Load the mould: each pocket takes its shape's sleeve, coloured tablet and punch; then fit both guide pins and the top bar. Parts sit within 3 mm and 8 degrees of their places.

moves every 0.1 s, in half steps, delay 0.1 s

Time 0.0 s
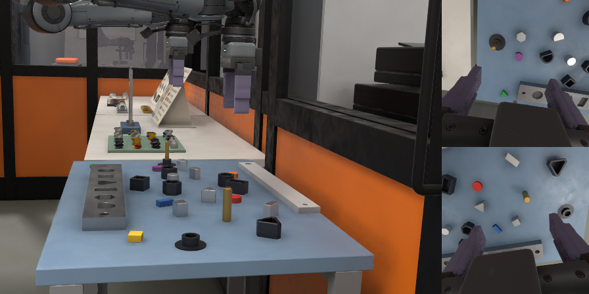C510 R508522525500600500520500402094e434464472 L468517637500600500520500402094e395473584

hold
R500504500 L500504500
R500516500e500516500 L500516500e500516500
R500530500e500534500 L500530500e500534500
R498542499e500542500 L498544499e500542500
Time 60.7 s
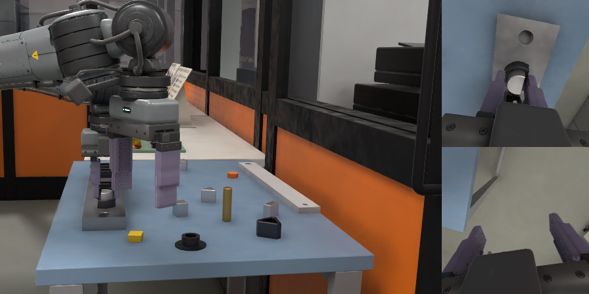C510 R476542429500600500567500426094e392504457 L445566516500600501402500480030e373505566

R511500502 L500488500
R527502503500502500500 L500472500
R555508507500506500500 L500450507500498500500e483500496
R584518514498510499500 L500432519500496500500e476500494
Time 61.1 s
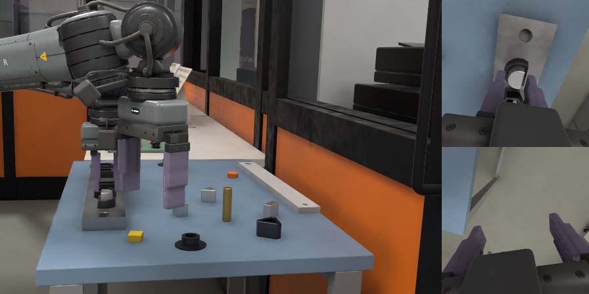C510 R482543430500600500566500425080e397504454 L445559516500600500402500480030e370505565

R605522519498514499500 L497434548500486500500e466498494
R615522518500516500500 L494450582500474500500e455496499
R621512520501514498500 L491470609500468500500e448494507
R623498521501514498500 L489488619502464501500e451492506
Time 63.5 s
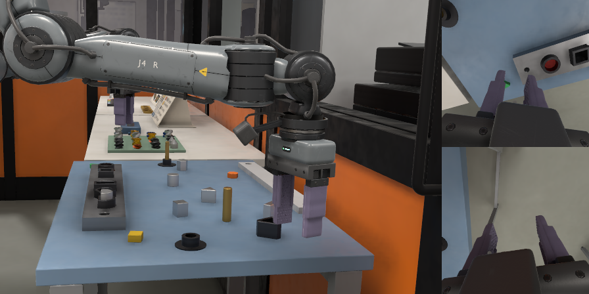C510 R530556450500600500552500415058e439494452 L431543622500600500471500404030e361504567

B493551537
B494551537
B495544533
B496532524
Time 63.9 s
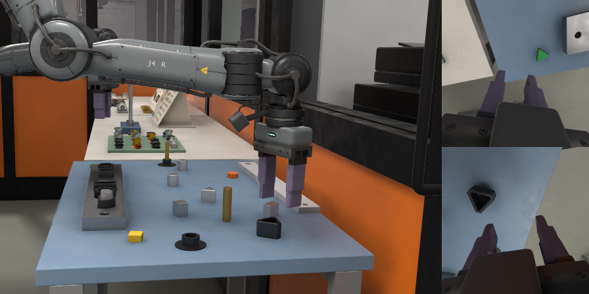C510 R526556490500600500562500421058e437494480 L409542649500600501481501402030e347504585

B498516512
hold
hold
hold
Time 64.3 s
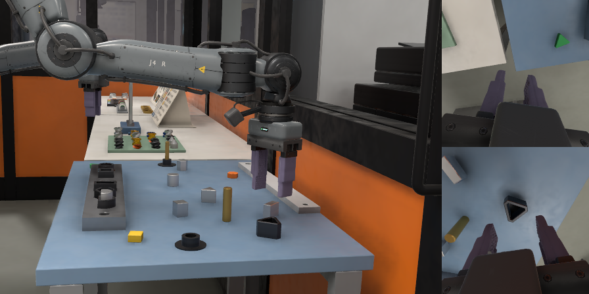C510 R526556495500600499563500422058e436494485 L406542653500600500483500401030e344504589

hold
hold
hold
R501502498
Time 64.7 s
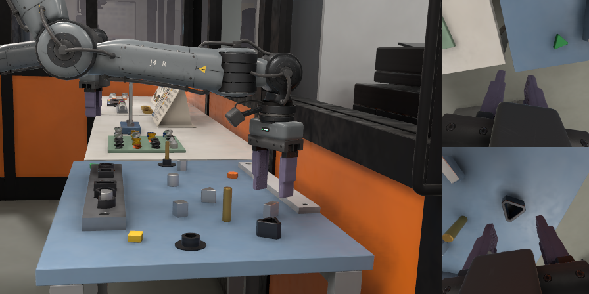C510 R526556496500600500563500423058e436494485 L406542653500600500483500401030e344504589

R501514503
R502530504
R501544503
R502554501
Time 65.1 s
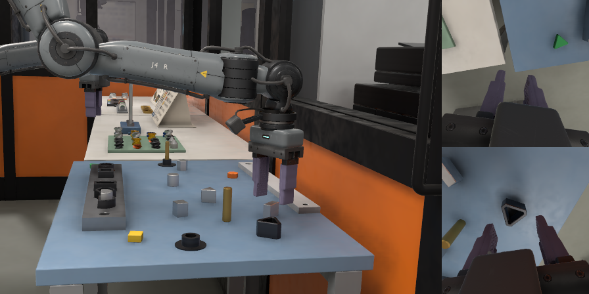C510 R526562496500600500563500423058e437493485 L405542653500600500484500401030e344504589

R500554500
R500544500500500500472
R500530500
R500516500
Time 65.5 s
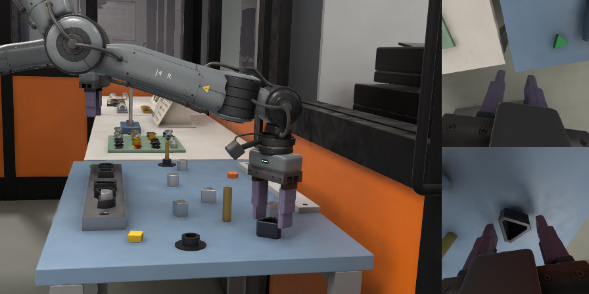C510 R526572496499600500563500423056e440492485 L405542653500600500484500401030e344504589

R500506500
R500502500
hold
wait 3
R500488500
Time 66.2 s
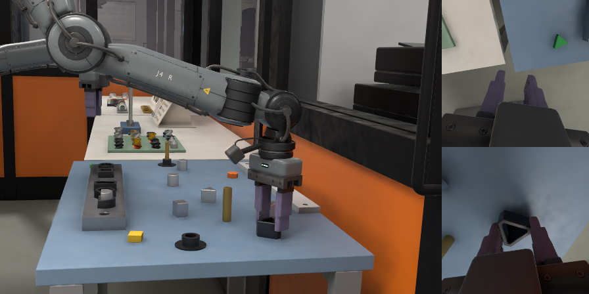C510 R526573496500600500563500423041e441492485 L405542653500600500484500401030e344504589

R497472501
R491444506500498500500
R481422514500494500500
R460420531500486500500
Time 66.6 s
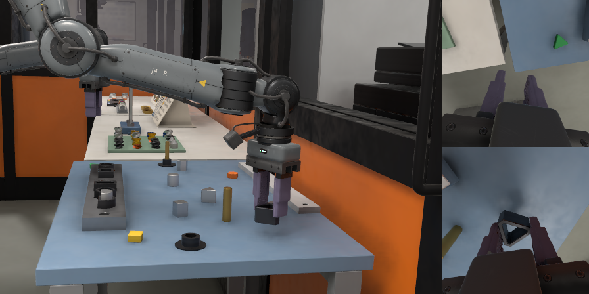C510 R524561498500600500565500424041e435495485 L405542653500600500484500401030e344504589

R435436548500478500500
R416464562500472500500
R408486567499468502500
R407496568501468503500
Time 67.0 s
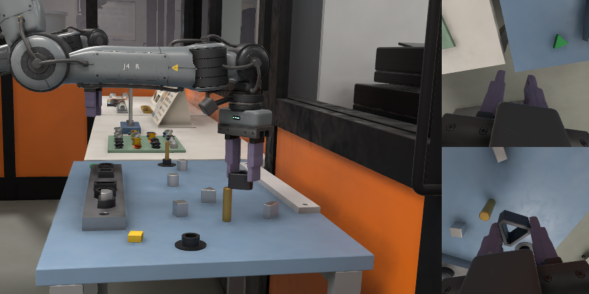C510 R507552510501600499579499438041e420501489 L405542653500600500484500401030e344504589

R406500570502468501500
R406500570500466500500
R405500569499468502500
R406500570501468503500
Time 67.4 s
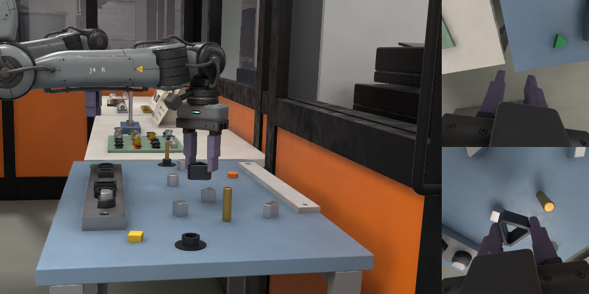C510 R486552526500600499591499460041e404504489 L405542653500600500484500401030e344504589

R407500568502468501500
R407500568500468500500
R407500568500468500500
R407502568502468501500
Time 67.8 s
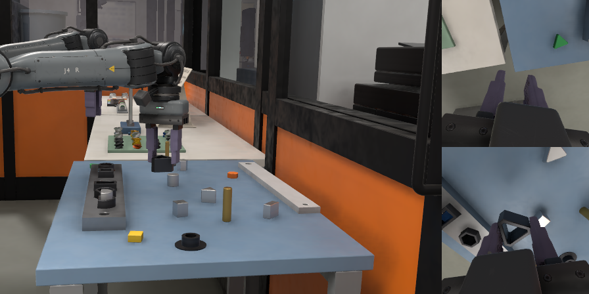C510 R466552541501600499599499483041e394505487 L405542653500600500484500401030e344504589

R407504568501468503500
R408512567499468502500
R411522566500470500500
R422536557502474501500
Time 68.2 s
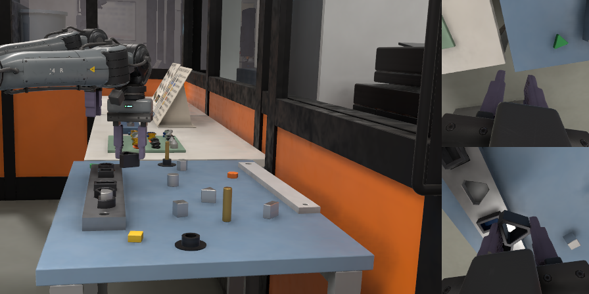C510 R445555556501600499600499507041e392505485 L405542653500600500484500401030e344504589

R438544548502478501500
R459538533502484501500
R477526516500492500500
R491512506500496500500
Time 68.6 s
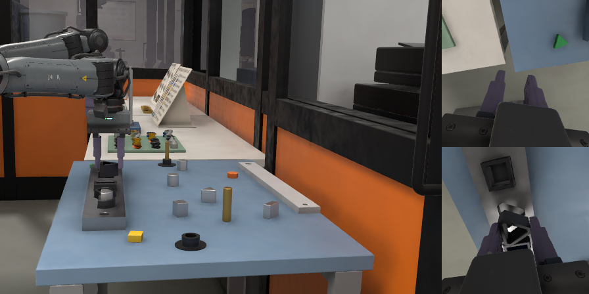C510 R435563564500600500598500520041e395505484 L405542653500600501483501401030e344504589

hold
hold
R500500500
R500502500
R500508500
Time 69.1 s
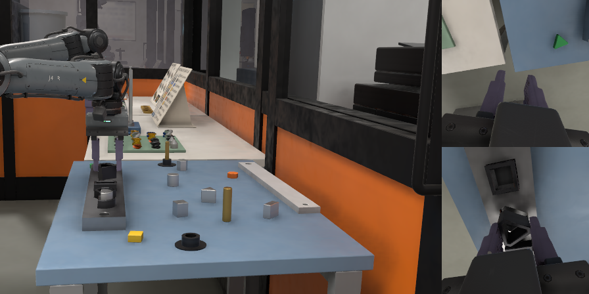C510 R435564564500600500598500521041e395505484 L405542653500600500484500401030e344504589

R502512501
R502516501
R499516502500502500500
R500516500
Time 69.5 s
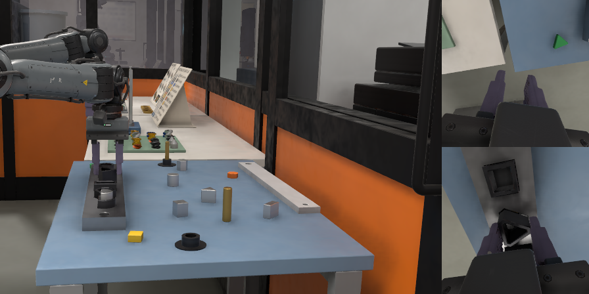C510 R435567564500600500598500520041e396505484 L405542653500600500484500401030e344504589

R502518501500500500510
R500512500500500500507
R500504500
hold
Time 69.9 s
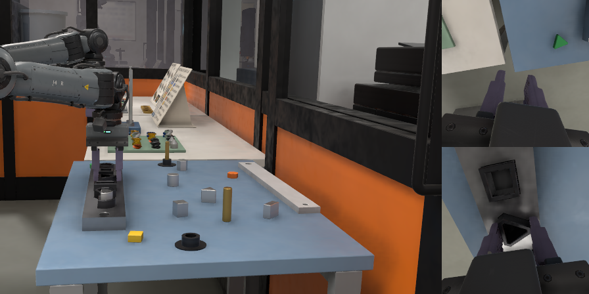C510 R435570564500600500598500520041e398505484 L405542653500600500484500401030e344504589

hold
hold
hold
hold
R500482500 L503502488500498500516
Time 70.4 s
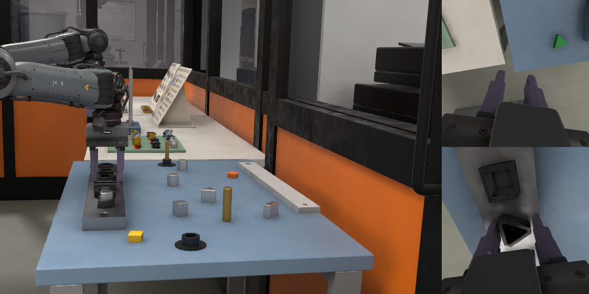C510 R435570564500600500598500520048e398505484 L405542653500600500484500401030e344504589

R501462498 L508504469
R503442492 L512518446500496500500
R507430483500504500500 L518536426500494500500
R521436454500514500500 L521548413500492500500
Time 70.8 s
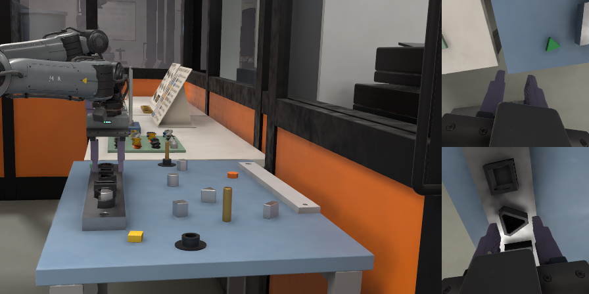C510 R435560563500600500598500519048e392505485 L408545644500600501486501401044e337503586

R536452423499522502500 L522556412498492499500
R545472403499528502500 L517570434498494499500
R550486394498532499500 L510578463
R552490391498532499500 L503564485
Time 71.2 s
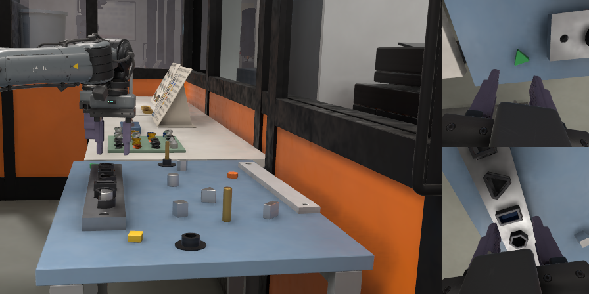C510 R443550546500600500600500501048e382504480 L411559628500600500491500400046e331502587

R552488391500532500500 L503540492
R551486393500530500500 L501518498
R551484393498530499500 L500504500
R552482391498532499500
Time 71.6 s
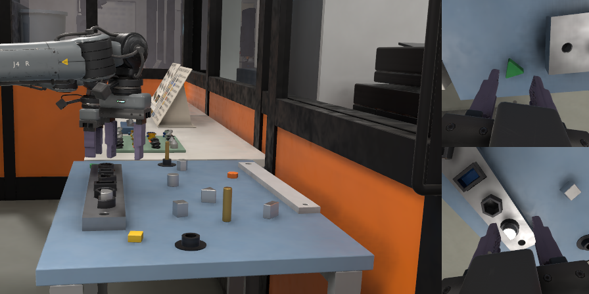C510 R455547521500600501597501478048e375502482 L412567627500600500491500400046e331502587

R552482391498532499500
R552482391498532499500
R553482394498530499500 L502500501500498500500
R550488399498528499500
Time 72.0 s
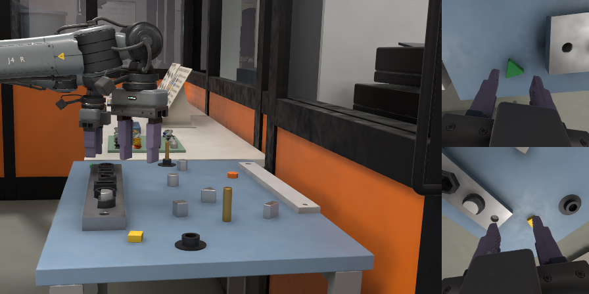C510 R466543497500600500589500455048e379503488 L412567627500600500491500400046e331502587

R544494411498526499500
R533498435500520500500
R521500461500512500500
R511500483
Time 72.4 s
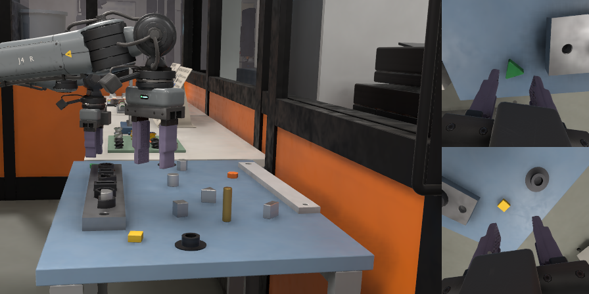C510 R474542480500600501580501440048e386504489 L412567626500600500492500400046e331502587

hold
hold
hold
L500514500
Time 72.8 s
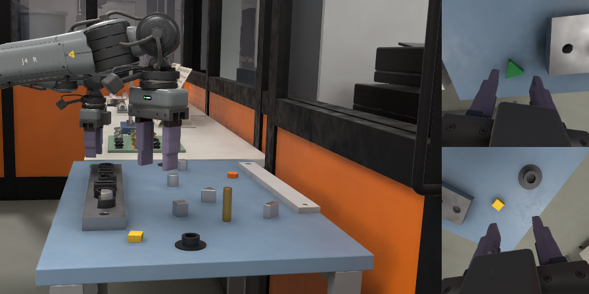C510 R474542478500600500579500439048e386504488 L412567627500600500492500400046e331502587

L498528499
L498534499
L500532500500500500471
L500522500
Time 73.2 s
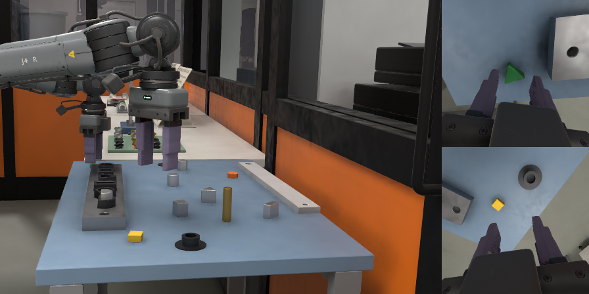C510 R474542478500600500579500439048e386504488 L412573626500600500492500400046e332502588

L500512500
hold
hold
hold
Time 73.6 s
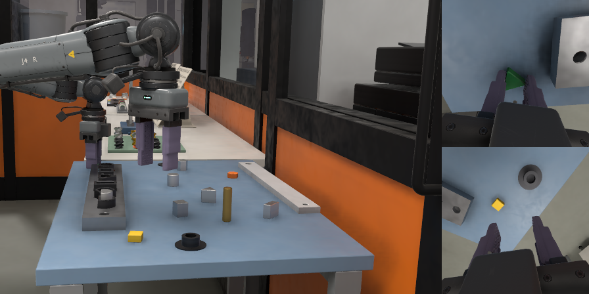C510 R475542479500600500579500439048e386504488 L412575627500600500492500400028e332502588

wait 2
L500488500
L501474496500502500500
L508460477499504502500
L516450453499504502500
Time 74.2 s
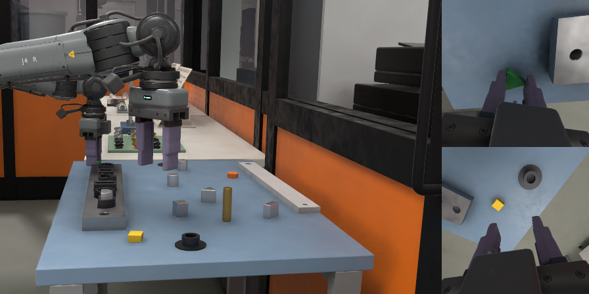C510 R475542479500600500579500439048e386504488 L412571626500600500491500400028e331502588

R501500498 L527456429500506500500
L533470409500510500500
L535482399500512500500
L536490397498512499500
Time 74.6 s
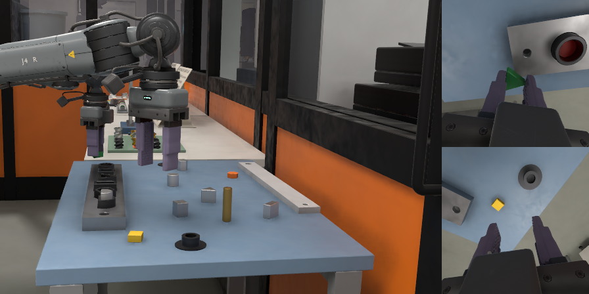C510 R475542478500600500579500439048e386504488 L418563608500600501485501401028e329502595

L537496395498510499500
L537498395497510501500
R500500500 L537500395497512501500
L536500397498512499500
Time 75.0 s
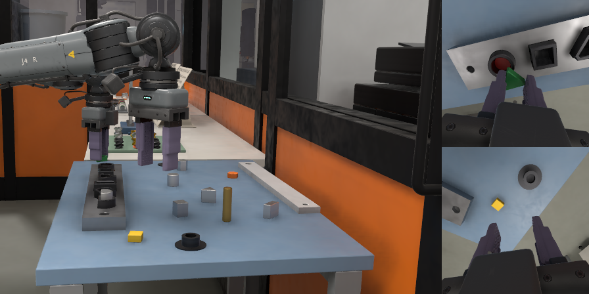C510 R475542478500600500579500439048e386504488 L426562585499600500477500403028e338504599

L533500407500510500500
L528500420500508500500
L520500444498506499500
L513498466
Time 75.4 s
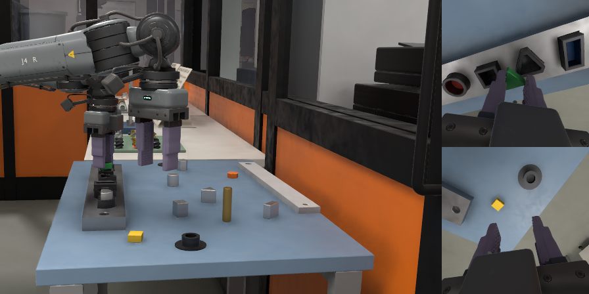C510 R475542478500600500579500439048e386504488 L432562566500600501469501405028e348505598

L504500483
hold
hold
L501506503500502500500
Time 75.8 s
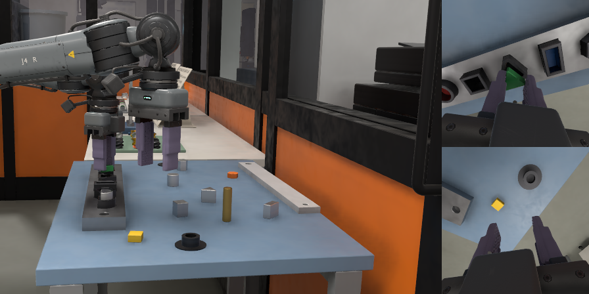C510 R475542478500600500579500439048e386504488 L433562563500600500469500405028e349505597

L501514506
L501518503
L500518500500500500510
L500510500500500500508
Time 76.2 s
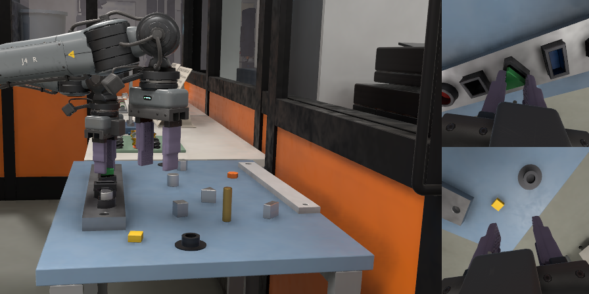C510 R475542478500600500579500439048e386504488 L433565563500600500468500405028e349505596

hold
L500502500
L500502500
hold
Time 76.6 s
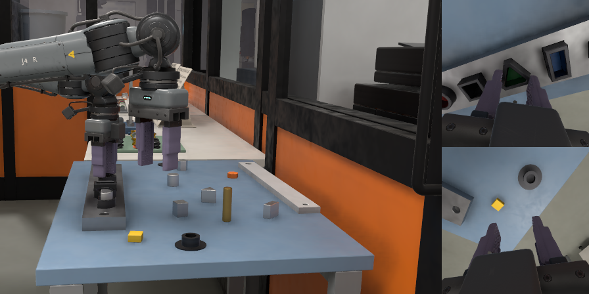C510 R475542478500600500579500439048e386504488 L433566563500600500468500405036e349505596

hold
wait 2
L503492502
L512484508
L535486523
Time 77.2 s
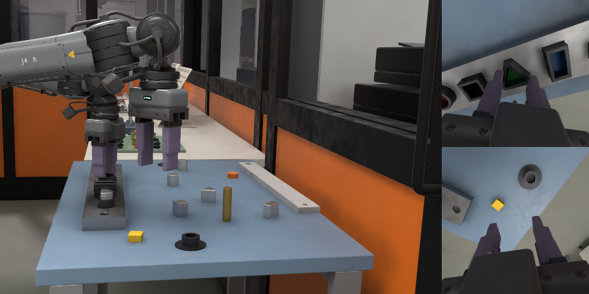C510 R474542478500600500579500439048e386504488 L434565564500600500468500405036e350505596

L558492536500500500511
L576496548
L586498554
L589500558
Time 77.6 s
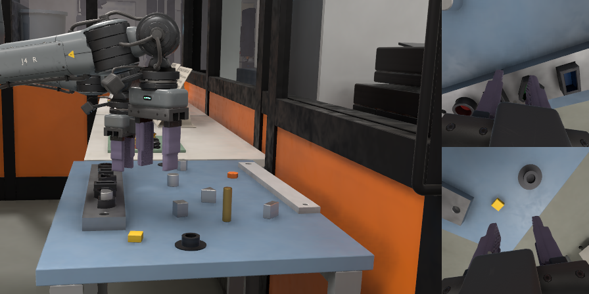C510 R474542478500600500579500439048e386504488 L448563572499600500468500405036e362504593

L587504557
L579510552
L565514543
L545512530
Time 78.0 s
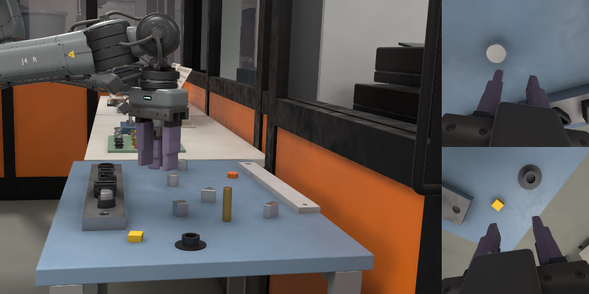C510 R475542478500600500579500439048e386504488 L466565584499600500468499405045e379500594

L525510516
L510506507
hold
hold
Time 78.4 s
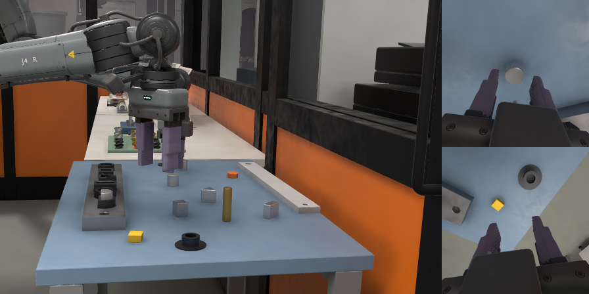C510 R475542478500600500579500439048e386504488 L471567587499600500468500405047e382498594

L502510501501498498500
L501520503
L499522502
L500520500501500498472
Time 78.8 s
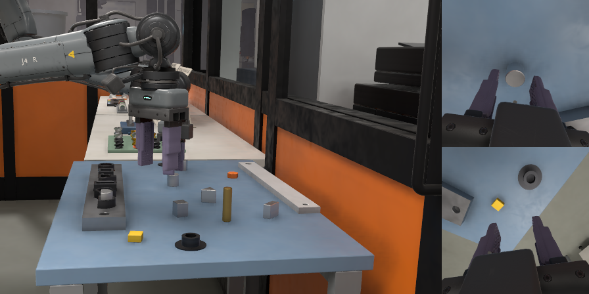C510 R475542478500600500579500439048e386504488 L471570588500600500469500405047e383498594

L501512498
L500508500500500500500
hold
hold
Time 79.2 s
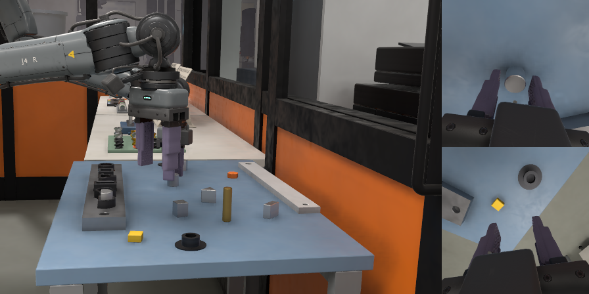C510 R475542478500600500579500439048e386504488 L471573588500600501469501405029e383498595

hold
hold
hold
L500486500
L494470501
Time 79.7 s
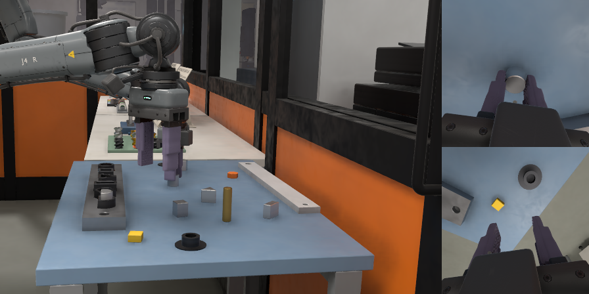C510 R475542478500600500579500439048e386504488 L471571588500600501469501405029e383498595

L476452504
L451442509
L421454515
L399472520499500502500
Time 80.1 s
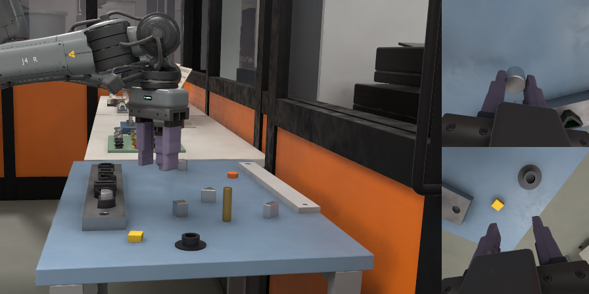C510 R475542478500600500579500439048e386504488 L461560589501600500469501405029e370502595

L388488522
L388498522
L396500520
L410500517
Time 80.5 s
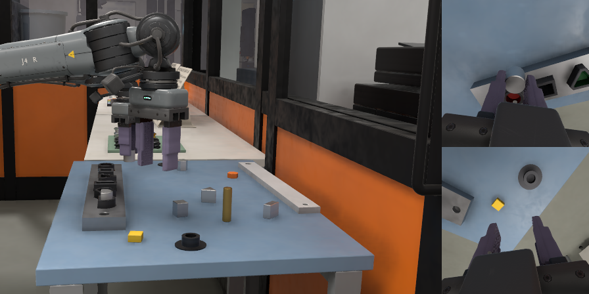C510 R474542478500600500579500439048e386504488 L437559594501600500469500405029e346505596

L437500512
L464500507
L485500505
hold
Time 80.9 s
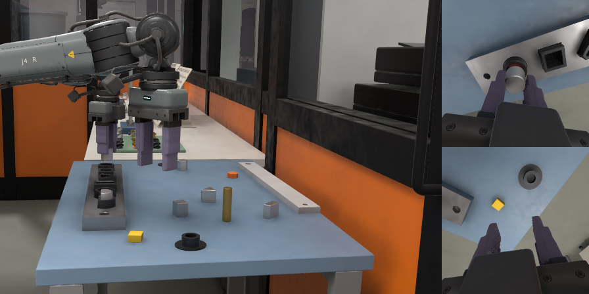C510 R475542478500600500579500439048e386504488 L427559596500600500469500405029e336504596

hold
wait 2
L498508499
L498516499
L498520499
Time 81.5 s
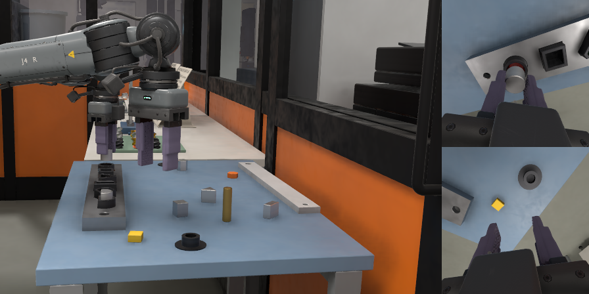C510 R475542478500600500579500439048e386504488 L427560596500600500469500405029e336504596

L500520500
L500520500
L500520500500500500510
L500512500502500501508
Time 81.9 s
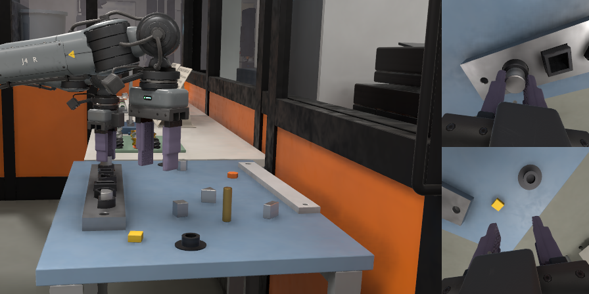C510 R475542478500600500579500439048e386504488 L427565596500600500469500405029e336504596

hold
hold
hold
hold
hold
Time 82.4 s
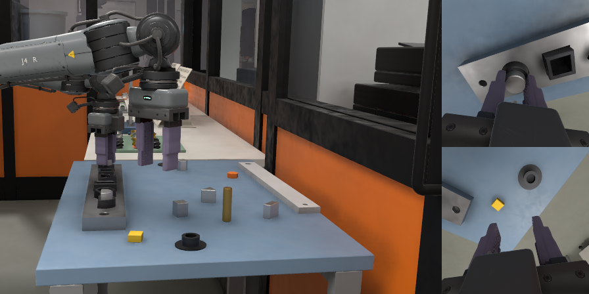C510 R475542478500600500579500439048e386504488 L427566596500600501469501405029e337504597

hold
hold
hold
R496504502500508500493 L500484500
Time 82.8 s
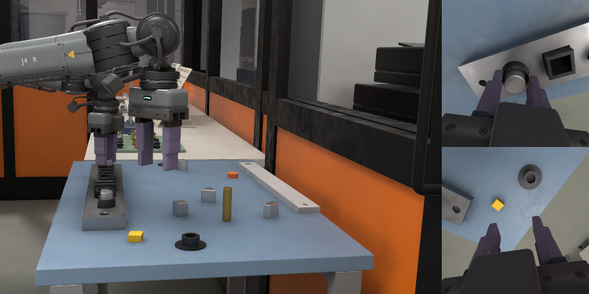C510 R475542478500600500579500439048e386504488 L427566596500600501469501405037e337504597

R493514503500518500500 L500464500
R488534507500532500500 L497448505
R483548511500546500500 L493440517
R475538512500558500500 L480452549500496500500
